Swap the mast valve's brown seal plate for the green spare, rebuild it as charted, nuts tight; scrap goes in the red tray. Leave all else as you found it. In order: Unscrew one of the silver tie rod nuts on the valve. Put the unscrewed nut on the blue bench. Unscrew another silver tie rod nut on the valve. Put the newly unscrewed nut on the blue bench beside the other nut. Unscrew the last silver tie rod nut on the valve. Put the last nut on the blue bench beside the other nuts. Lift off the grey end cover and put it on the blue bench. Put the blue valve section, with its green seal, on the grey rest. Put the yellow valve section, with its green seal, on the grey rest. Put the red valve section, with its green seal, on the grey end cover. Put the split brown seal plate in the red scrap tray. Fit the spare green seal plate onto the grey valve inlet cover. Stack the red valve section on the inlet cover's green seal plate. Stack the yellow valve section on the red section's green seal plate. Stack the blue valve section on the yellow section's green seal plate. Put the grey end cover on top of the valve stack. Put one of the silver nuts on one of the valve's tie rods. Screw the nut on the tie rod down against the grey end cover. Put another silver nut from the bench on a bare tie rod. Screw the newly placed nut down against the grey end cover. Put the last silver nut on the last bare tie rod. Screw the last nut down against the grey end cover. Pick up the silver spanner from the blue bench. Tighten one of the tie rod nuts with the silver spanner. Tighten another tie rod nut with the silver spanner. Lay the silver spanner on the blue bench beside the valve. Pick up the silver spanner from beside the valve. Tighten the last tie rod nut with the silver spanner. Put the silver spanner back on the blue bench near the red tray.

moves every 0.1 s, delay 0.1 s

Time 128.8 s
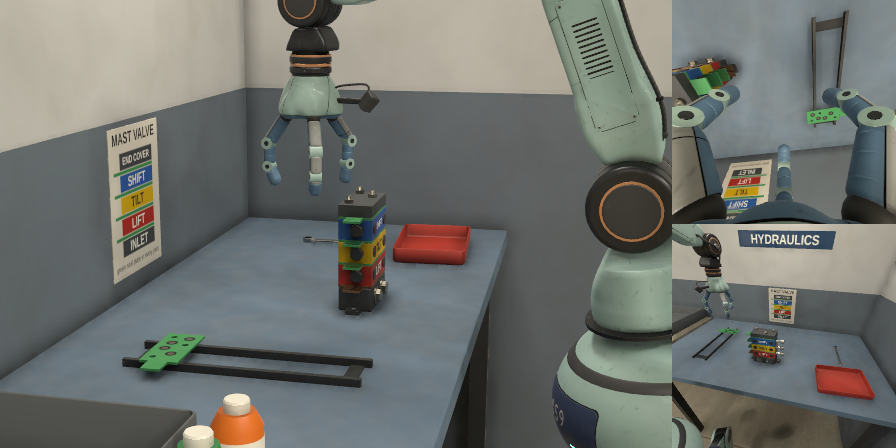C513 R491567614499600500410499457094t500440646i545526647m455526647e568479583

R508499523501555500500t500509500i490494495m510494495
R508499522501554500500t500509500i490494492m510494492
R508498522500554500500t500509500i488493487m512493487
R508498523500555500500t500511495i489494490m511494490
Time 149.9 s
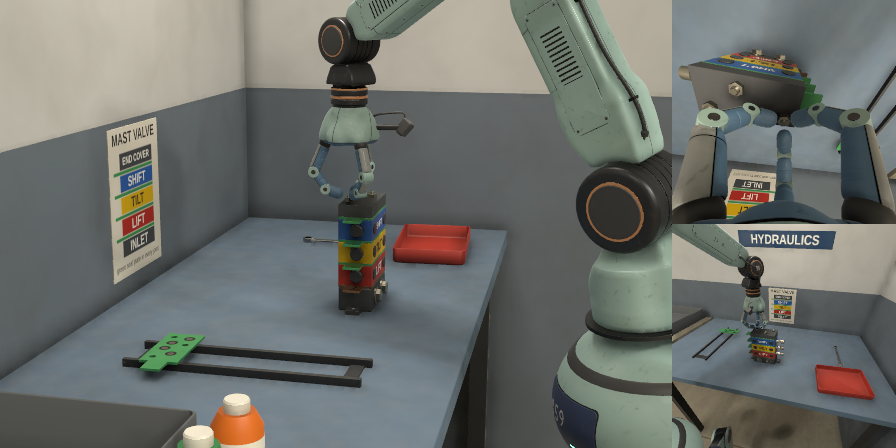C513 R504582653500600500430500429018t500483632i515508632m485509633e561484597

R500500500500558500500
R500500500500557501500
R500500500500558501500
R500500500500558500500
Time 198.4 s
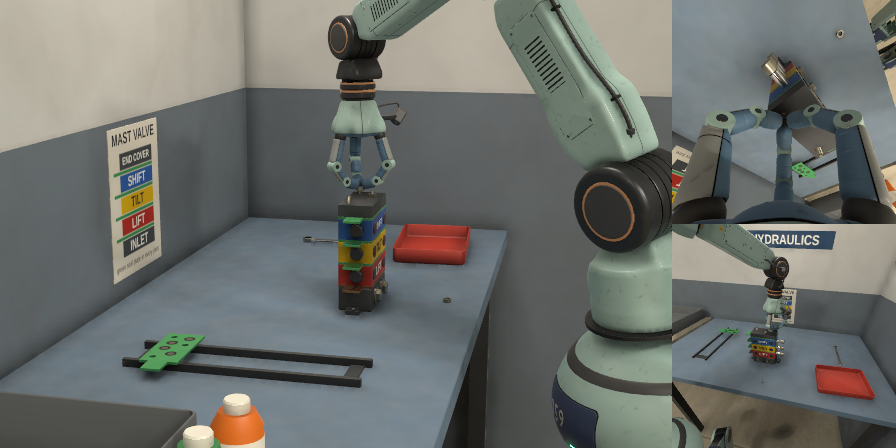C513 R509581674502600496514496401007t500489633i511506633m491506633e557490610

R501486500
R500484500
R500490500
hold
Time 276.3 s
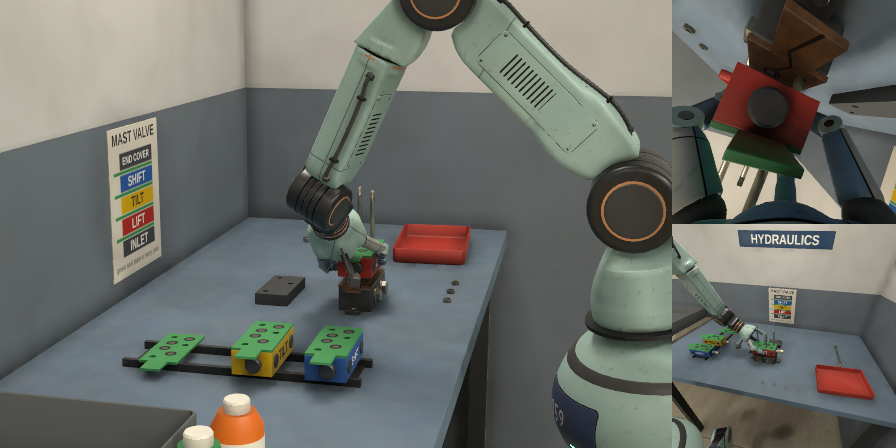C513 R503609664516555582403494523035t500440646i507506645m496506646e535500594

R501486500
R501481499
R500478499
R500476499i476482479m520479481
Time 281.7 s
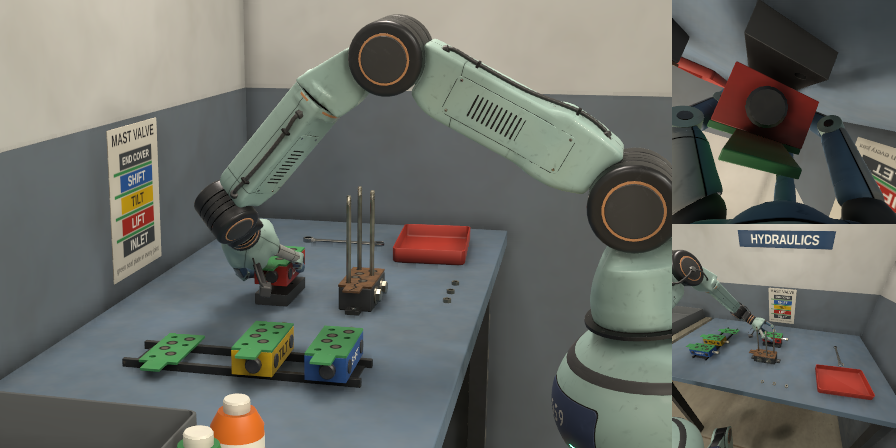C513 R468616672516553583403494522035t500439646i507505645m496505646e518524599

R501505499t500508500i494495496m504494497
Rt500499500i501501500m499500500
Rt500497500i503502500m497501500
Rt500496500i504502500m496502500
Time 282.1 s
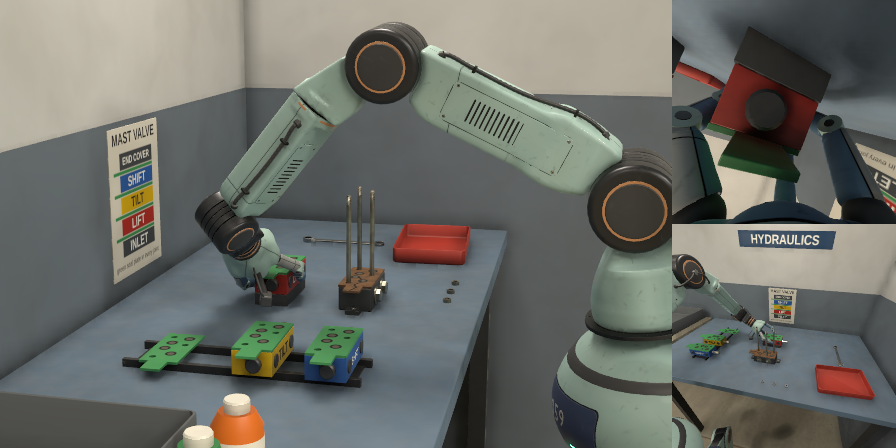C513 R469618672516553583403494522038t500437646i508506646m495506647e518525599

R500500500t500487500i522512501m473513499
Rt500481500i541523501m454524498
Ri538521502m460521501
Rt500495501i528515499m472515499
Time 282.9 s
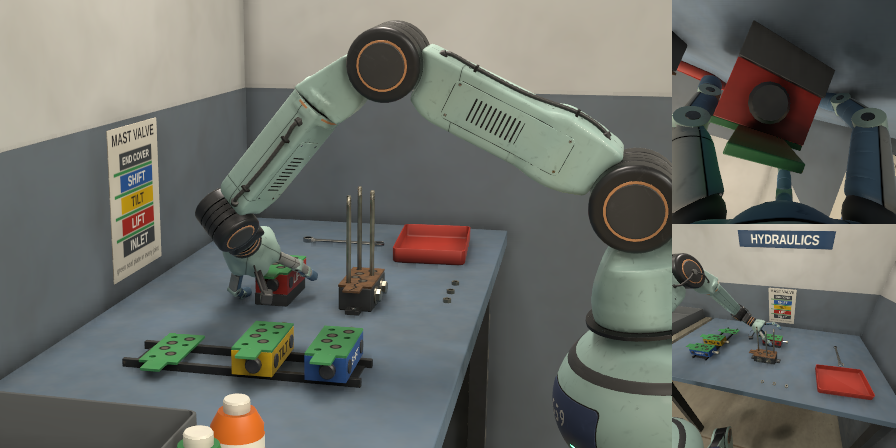C513 R469617672516553583403494523113t500421647i542528647m445532646e518524599

R499502499499500500500t500510500i527510496
R500500499t500510500i529511495
R501498499i529510494
R503497499500500499500i528508494
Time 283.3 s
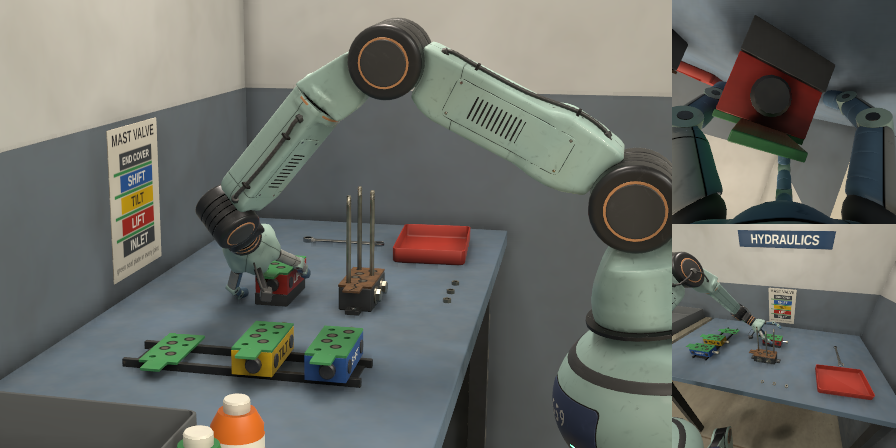C513 R469616672516554583403493523111t500434647i550532647m444532646e519522599

R504496499i525507494
R503497499i522504494
R501499499
Ri514500496
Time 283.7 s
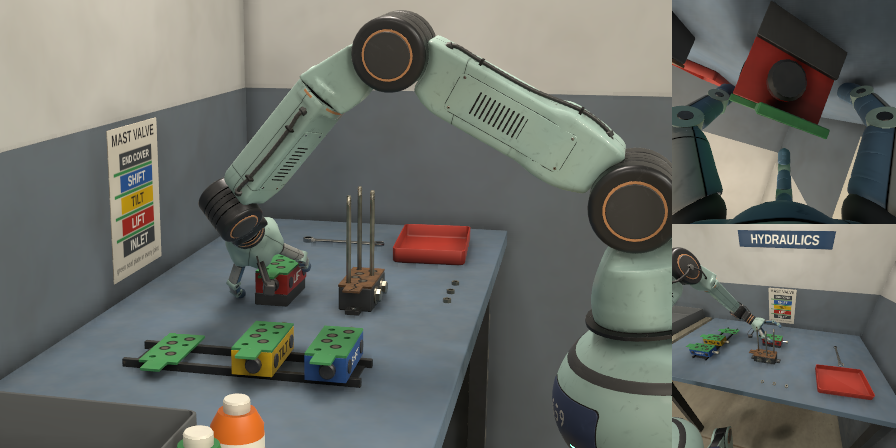C513 R470613672516554583403493523119t500435647i563538645m444532646e520520599

Ri511499497
R501503499i509498498
Ri507497499
R500502498i505496500
R499498492i504495500
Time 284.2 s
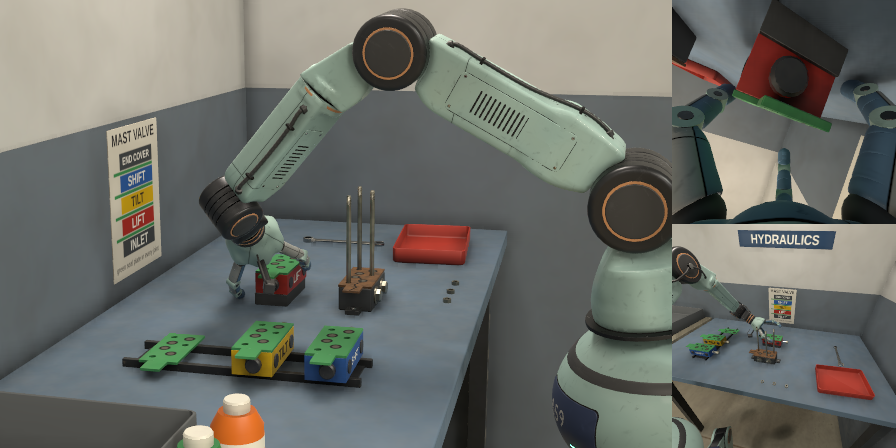C513 R470613672516554583403493523119t500435647i564536645m444532646e520520598

R498493484i502495501
R495485475i499497501
R493479468i491499502
R493478465i490500501
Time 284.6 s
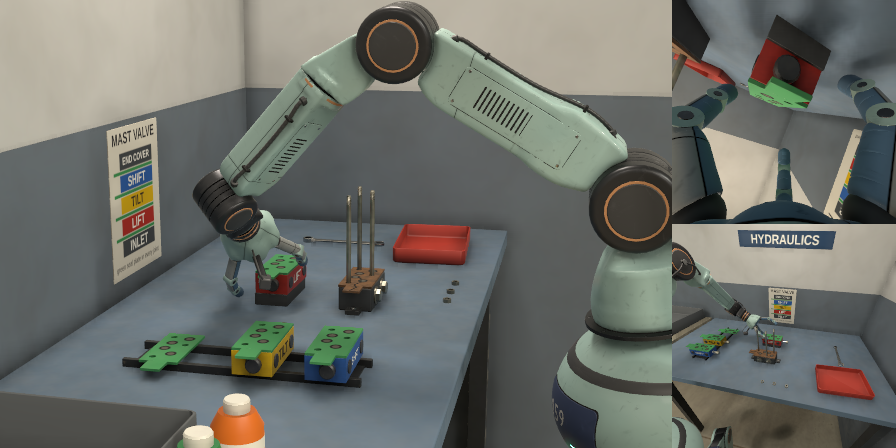C513 R468607662516554583403494522118t500435647i564532646m444532646e521516593

R493477464499499499500t500503500i491500501m506497500
R497479467497497498500t500510500i487495500m511494500
R503483472493493496500i488494500m511494500
R512489480489488492500t500507500i489494500m511493500
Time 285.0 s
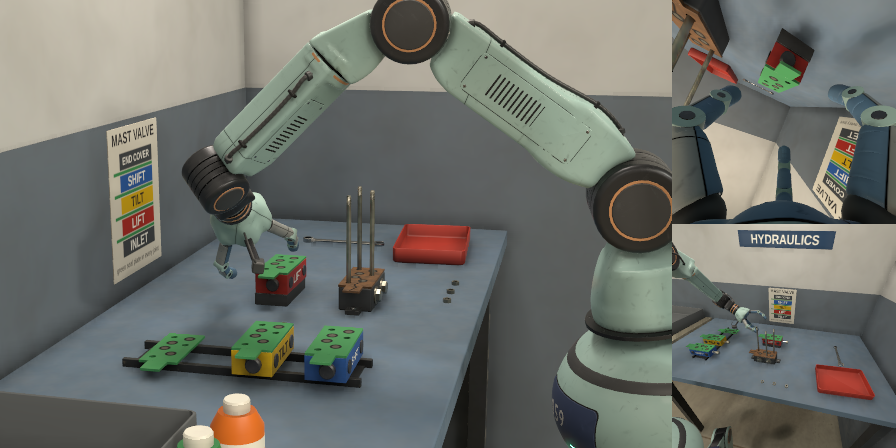C513 R467598647513558581401498517096t500443647i550528646m453527646e527508586

R518494487486484488500t500504500i490495500m504497500
R523497492485482484500t500505500i495498500m504497500
R525500494485481481500t500506500i496498500
R525501495487479479500t500498500i497498500m503498500
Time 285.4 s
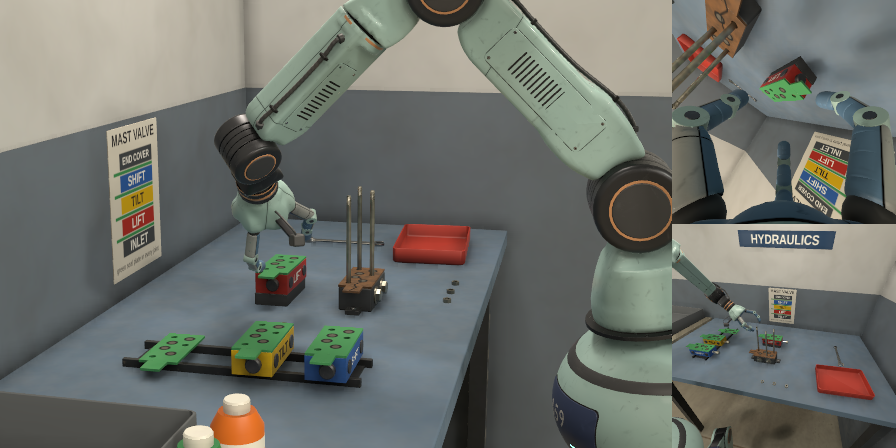C513 R477597642507571570403522488081t500450647i541524646m459524646e538497585

R525501495489479477500t500507499i485491498m514492498
R525501494493479476500t500504500i496498500m504498500
R525501494496479476500t500514499i488493498m512493498
R525501493499480476500t500501500i507504501m493504501
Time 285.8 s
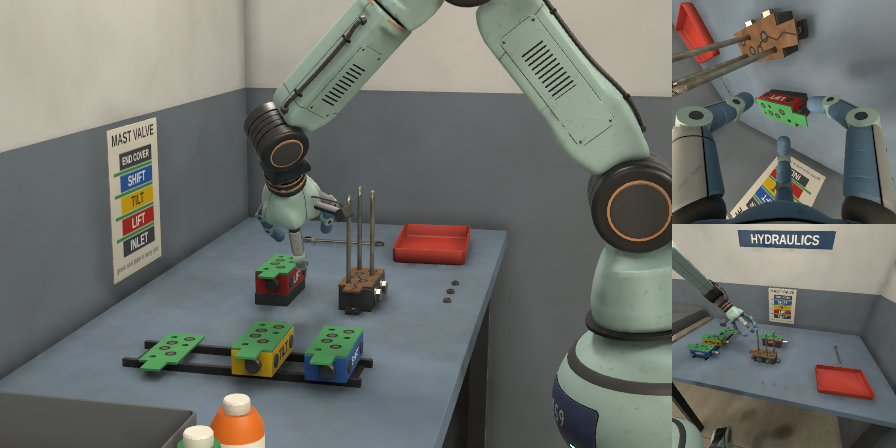C513 R488597640512575565426550455063t500456646i532519646m467519646e544492585

R526502493502480475500t500498500
R525502493505479475500
R524502493508480477500
R523503493510481480500
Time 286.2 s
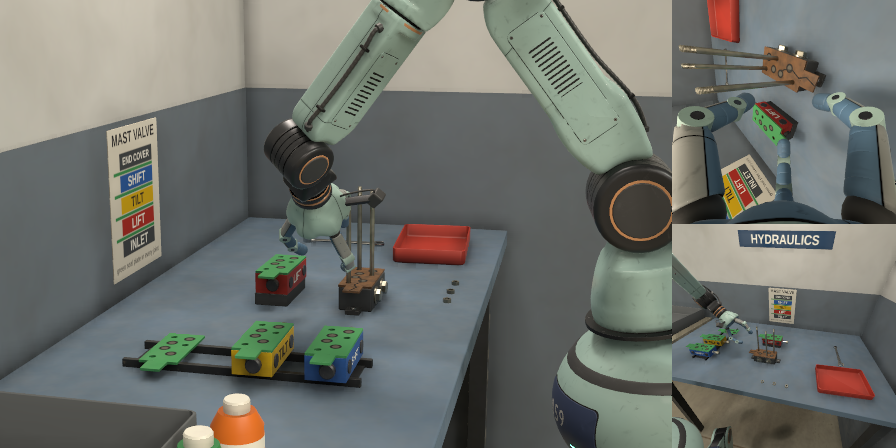C513 R500598637516564575467575443075t500454646i539523647m461523647e545491582

R521503494510483484500
R516502496509487488500
R510501497506492492500
R505501498503497496500
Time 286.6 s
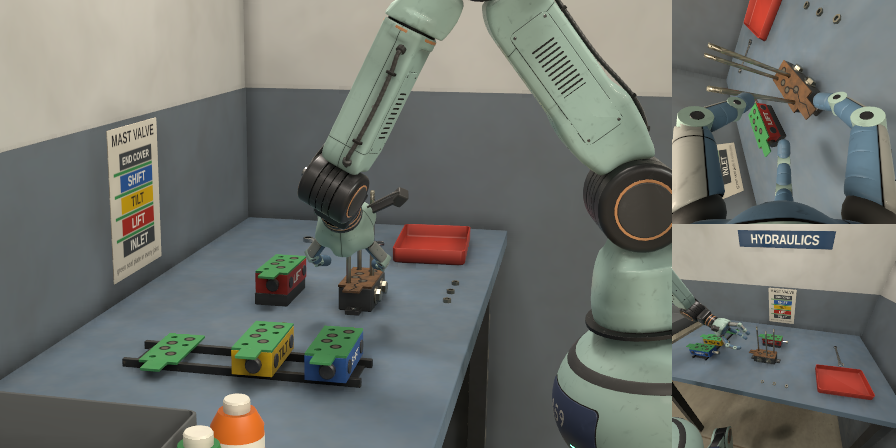C513 R507598636510551585493586449075t500454646i539523647m460523647e544492579

R502500500501499499500
hold
hold
R501505508
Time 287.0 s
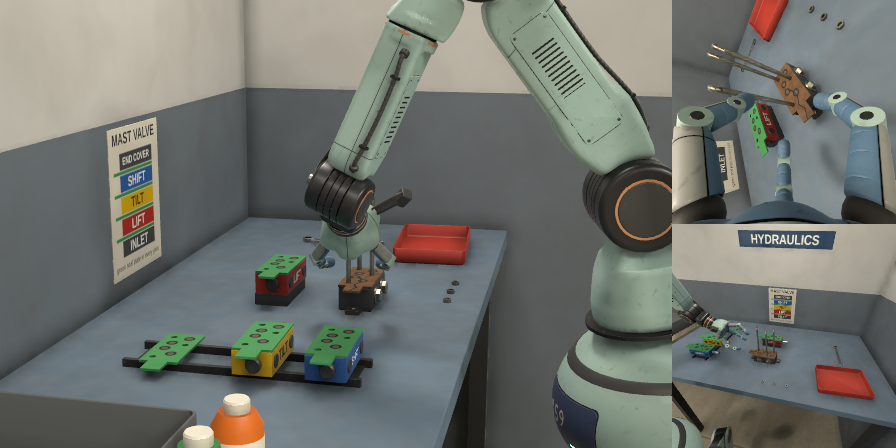C513 R507598636510550586495586450075t500454646i539523647m460523647e544492578

R502510517
R503514525
R504517529
R504517530
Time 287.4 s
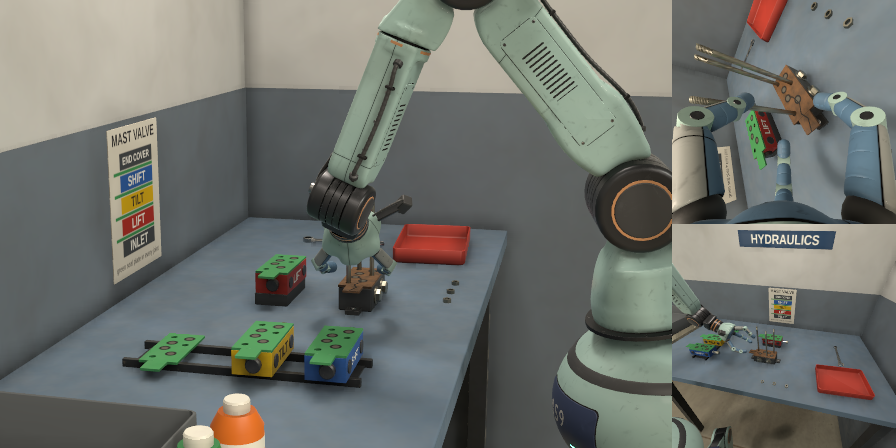C513 R508604646510550586494586450075t500454646i539523647m460523647e540495583

R505517530
R504516528
R504514525
R503509519500501500500
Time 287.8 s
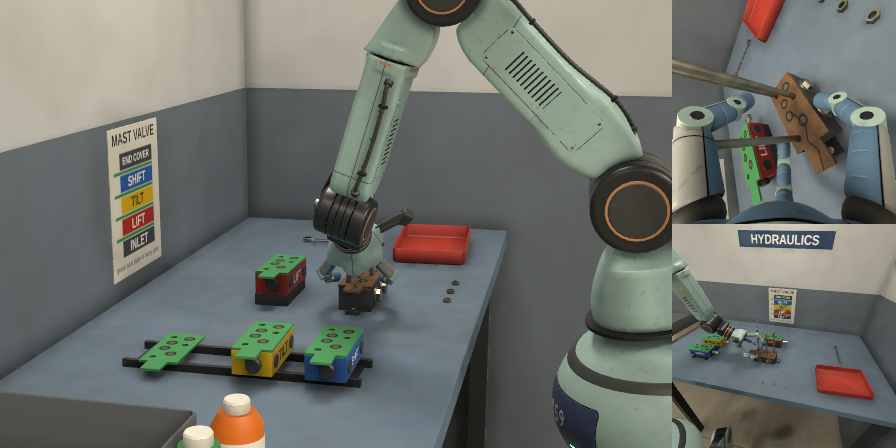C513 R510611658510550586494586450075t500454646i539523647m460523647e535500591

R502506514
R501503507
hold
hold
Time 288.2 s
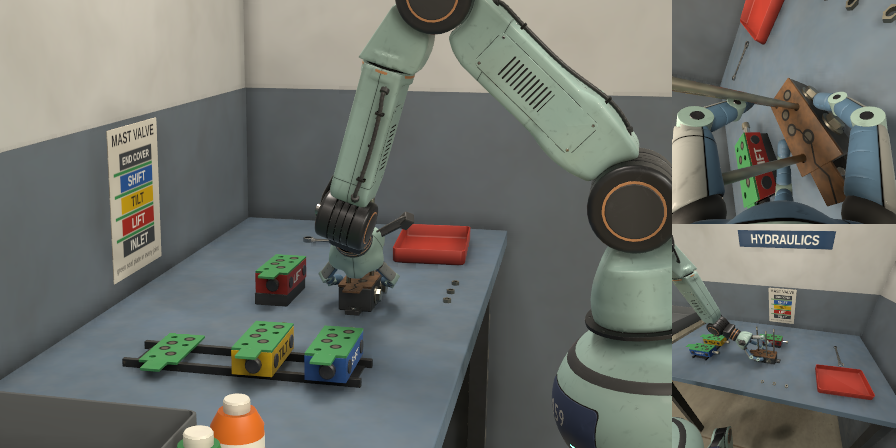C513 R510613662511550586494586450075t500454646i539523647m460523647e534501593

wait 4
R499500501
hold
R500500500
hold
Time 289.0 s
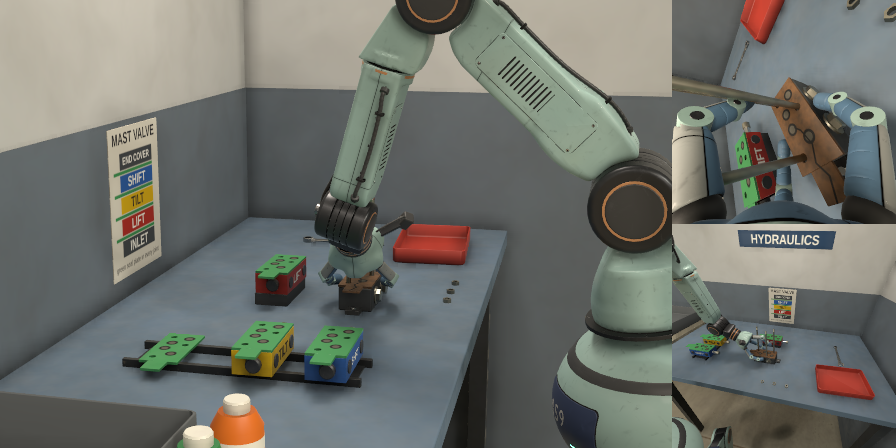C513 R510613662511550586494586450075t500454646i539523647m460523647e534501593

hold
Rt500502500i497498500m503498500
R499501499t500507499i492495499m508495499
R499502499t500505500i496497500m504498500
Rt500504500i496498500m504498500
Rt500504500i501501500m500501500
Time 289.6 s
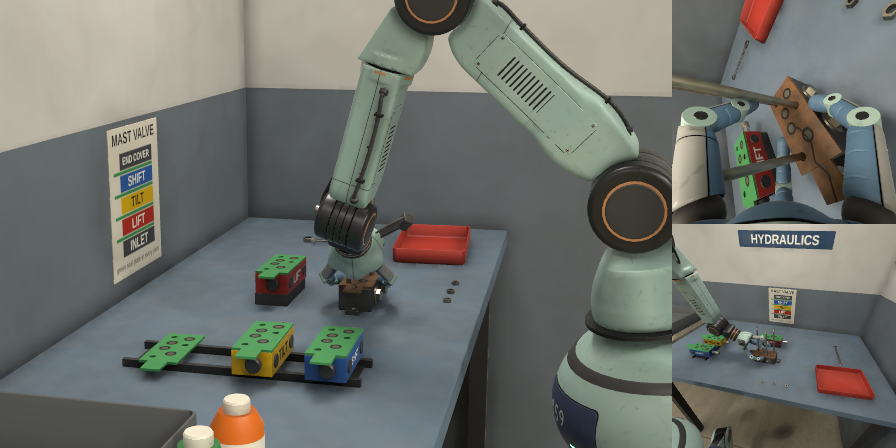C513 R510613662511550586494586450064t500460646i535519646m465520647e533502593

Rt500502500i496498500m504498500
Rt500506499i490495498m510495498
Rt500510497i483491495m517491495
Rt500510497i483491495m517491495
Rt500505499i484494496m516494496
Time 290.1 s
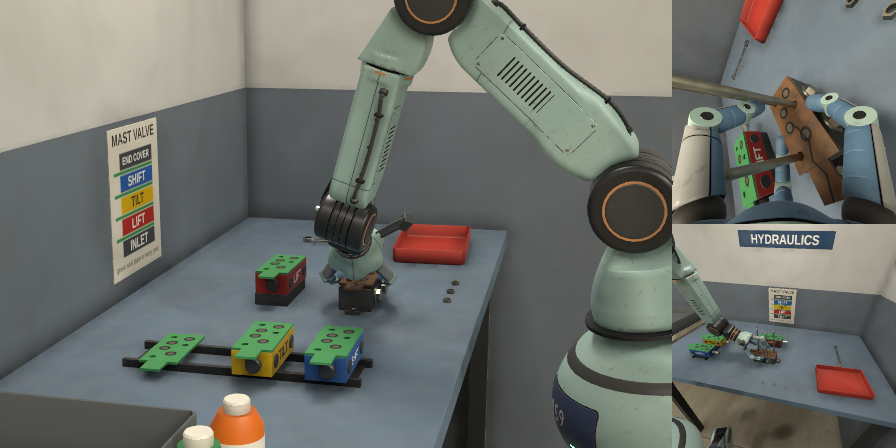C513 R510613662511550586494586450052t500471644i533515646m466515646e533502593

Rt500493503i498503501m502503501
Ri498504501
Ri497504501m503504501
Ri496503500m505503500
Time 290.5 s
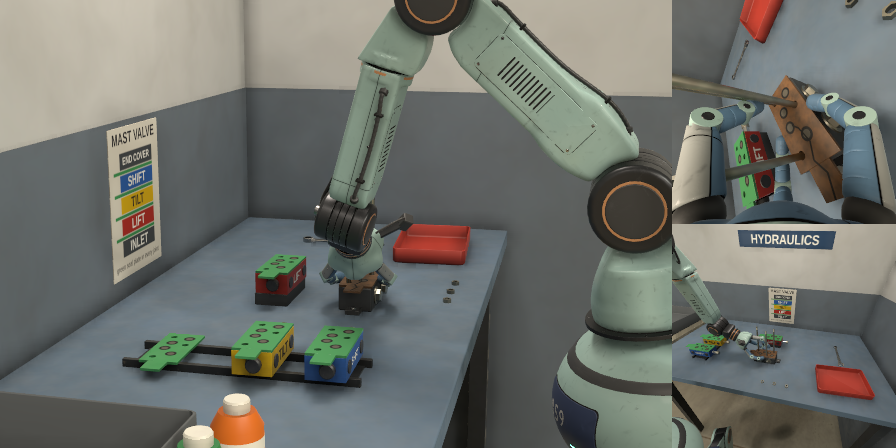C513 R510613662511550586494586450060t500464647i534519647m465518647e533502593

hold
R500500500501500500500i495501499m506501499
R500497499503500500500
R499493498505501500500i494500499m507500499
R500486498
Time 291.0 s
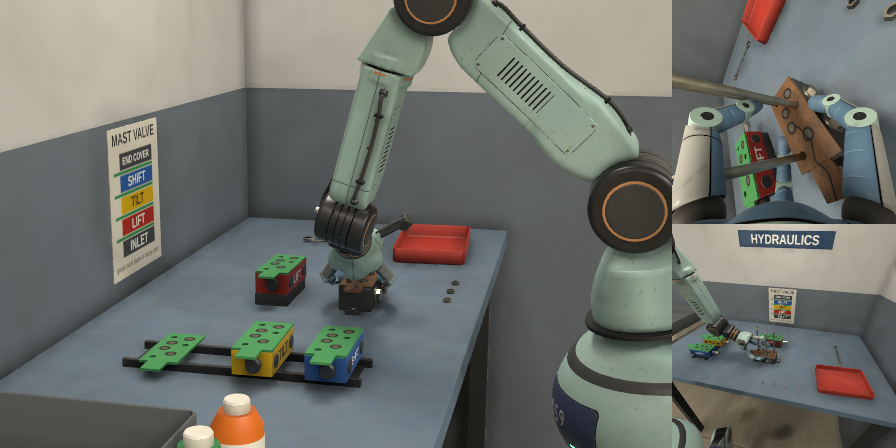C513 R510612662511548587494588453061t500464647i534521647m466521647e533502592

R500479499501501500500i493498499m507498499
R500477500m508498498
R500481500i492497499m508497498
R500490500m509497498
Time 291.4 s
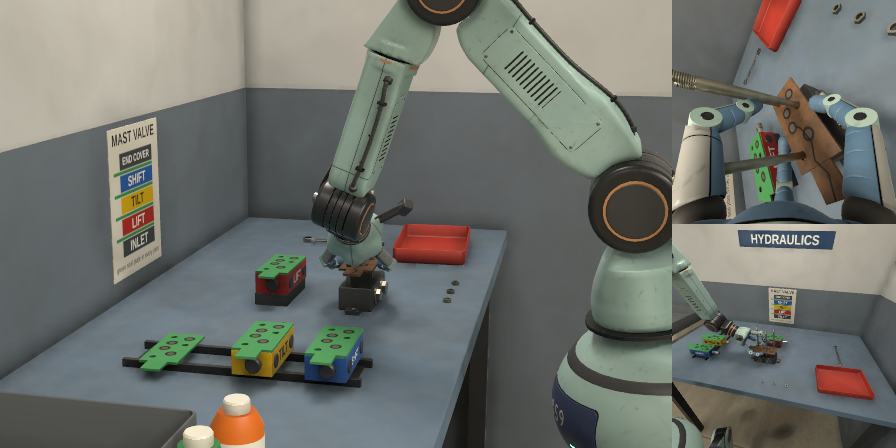C513 R510604661512546588493589455061t500464647i534520647m466521647e538497591

Ri491497498m509497498
Ri490497498m509497498
Rm510497498
R500499500501500500500i490497498m510497498
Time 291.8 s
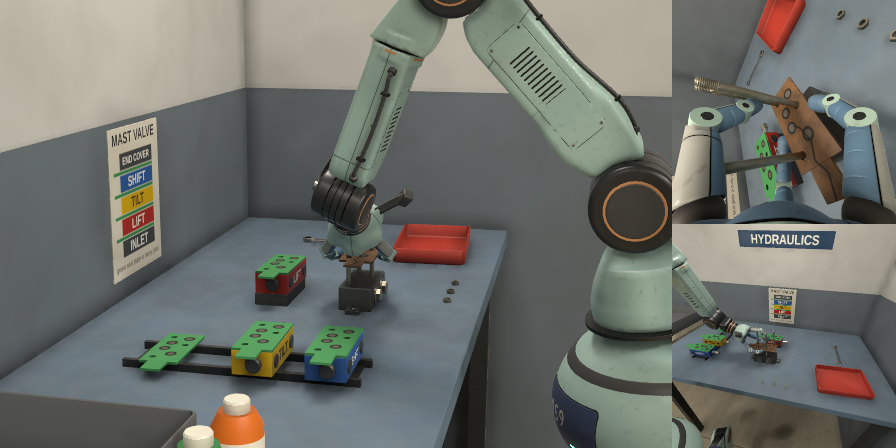C513 R510602661512546588493589455060t500464647i534519647m466519647e539496590

R500495500502500500500i489497498m511497498
R499491500504501499500i489497497
R500483500i488497497m511497497
R500475500m512497497
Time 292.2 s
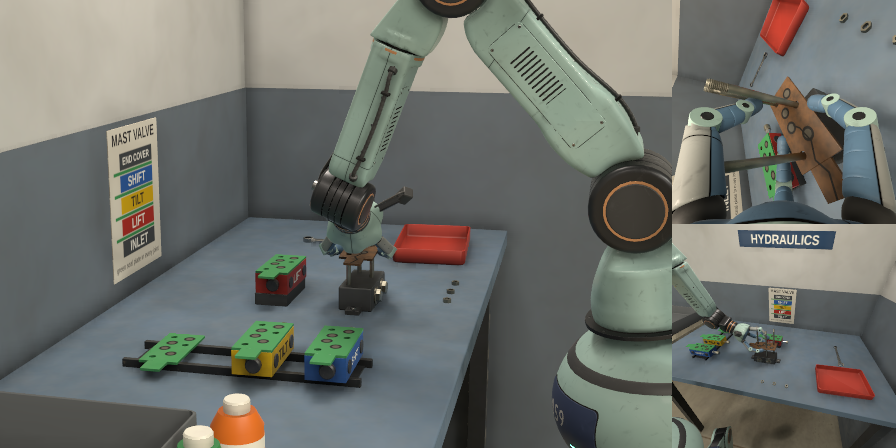C513 R510599662513542590493591458060t500464647i534519647m466519647e540495589

R500470500i488497497m512497497
R500471500m512497497
R500475500i487497497m513497497
R500480501
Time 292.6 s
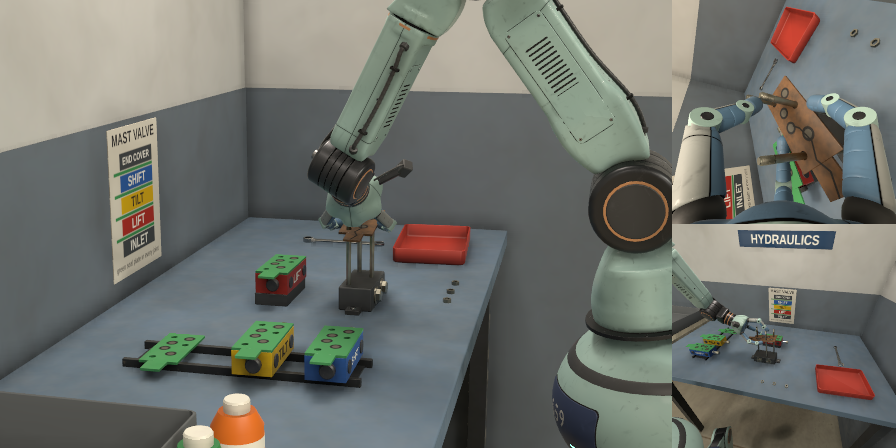C513 R510587661513542590493591458059t500464647i534518647m466518647e549489587

R500489501i486497497
R500496500m514497497
R500500500
Ri485497496
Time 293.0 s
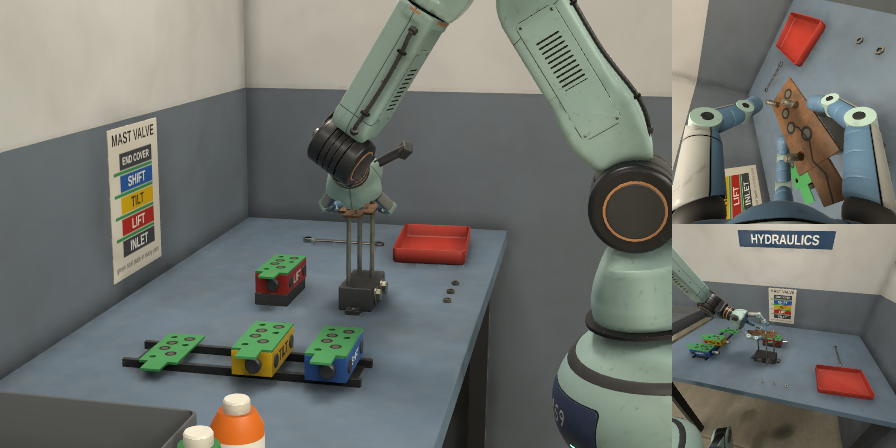C513 R510582662513542590493591458059t500464647i534518647m467518647e551487586

Rm515497497
hold
R500498500i484498497
R501495499m516497497
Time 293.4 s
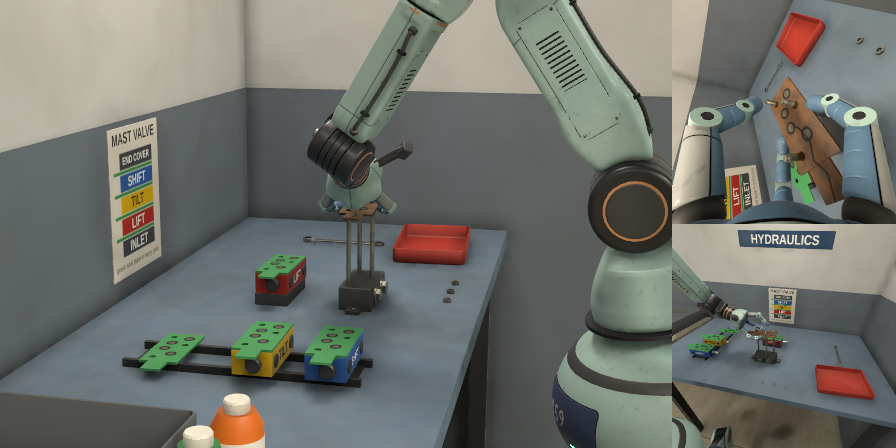C513 R510582662513542590493591458059t500464647i533518646m466518647e551487586

R501491498501500501500
R501487499i484498496m517497496
R500485500i483497496
R500484500
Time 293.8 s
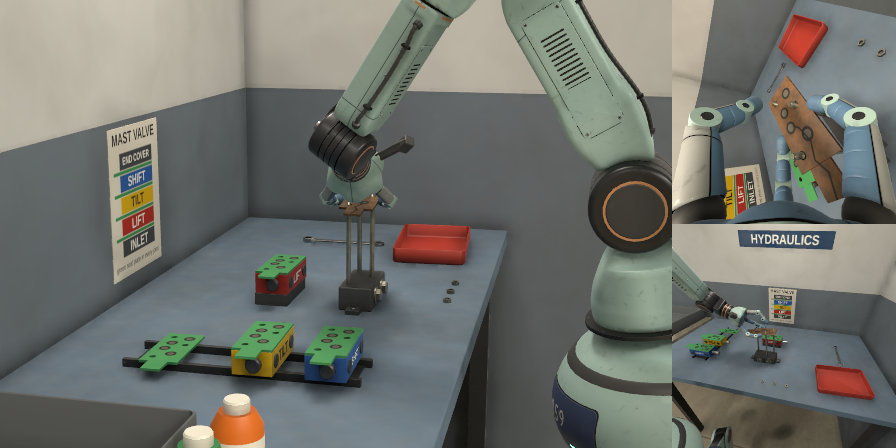C513 R510578661513542590493591459059t500464647i533518647m466518647e555485585

R500484500m518497496
R500486500i482497496
R500490500i482497495
Rm519498495
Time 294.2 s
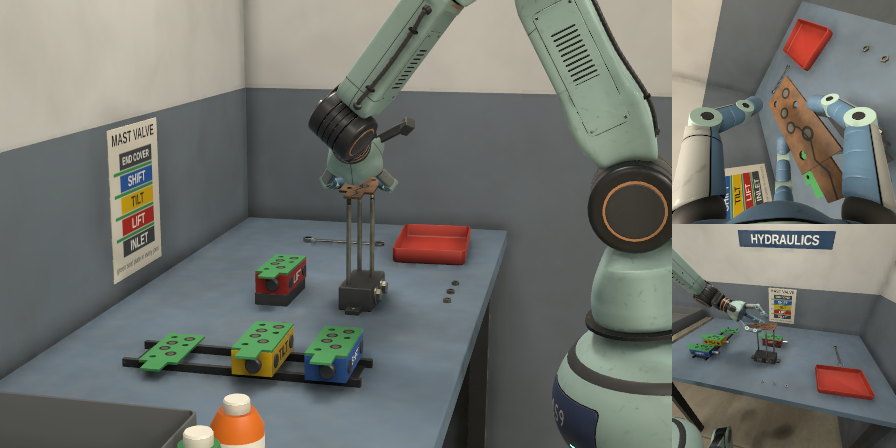C513 R510572661513542590493591459059t500464647i533518647m467518647e559483584

Ri481497495
hold
hold
Rm520497495
